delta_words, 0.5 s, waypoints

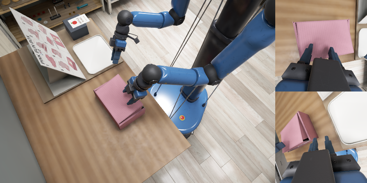R -104 854 622, -27 83 -49, -31 41 86, 26. L -26 835 395, -42 91 -1, -33 -14 93, 54. Base. Camera 1866, 2 89 45, 100 -2 0

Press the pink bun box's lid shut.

R left 88 down 4 away 111 tipnear 27 cw 18 tipright 11 L right 15 down 36 away 19 tipnear 3 ccw 3 tipright 3 close 54 B500500500
